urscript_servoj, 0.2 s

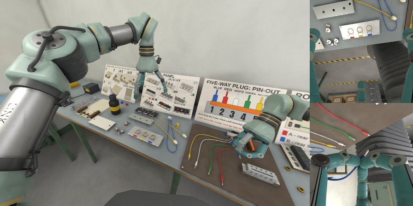R joints 108 63 -114 93 -77 106 -5, 401 -306 112, -36 52 -78, -92 -4 40, 2, tips 0 -11 133, 5 3 131, -8 7 133. L joints 122 9 -107 54 -101 124 -90, 577 81 295, 0 0 -100, 0 -100 0, 142, tips 0 82 147, 71 -41 147, -71 -41 147. Torso joints 269. Base. Camera 115 6 517, 84 8 -54, 9 -100 0
servoj([1.8915, 1.1004, -1.9924, 1.6313, -1.3505, 1.8570, -0.0895]) # right
rq_move(251) # right
set_thumb([0.000, -0.011, 0.133]) # right
set_index([0.005, 0.003, 0.131]) # right
set_middle([-0.008, 0.007, 0.133]) # right
servoj([2.1302, 0.1630, -1.8755, 0.9450, -1.7623, 2.1583, -1.5782]) # left
rq_move(0) # left
set_thumb([0.000, 0.082, 0.147]) # left
set_index([0.071, -0.041, 0.147]) # left
set_middle([-0.071, -0.041, 0.147]) # left
set_torso([0.269])
set_base([0.000, 0.000, 0.0000])

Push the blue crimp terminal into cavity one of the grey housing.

servoj([1.8518, 1.1319, -2.0192, 1.4565, -1.3723, 2.0415, -0.7398]) # right
rq_move(255) # right
set_thumb([0.000, -0.007, 0.130]) # right
set_index([0.004, 0.002, 0.130]) # right
set_middle([-0.004, 0.002, 0.129]) # right
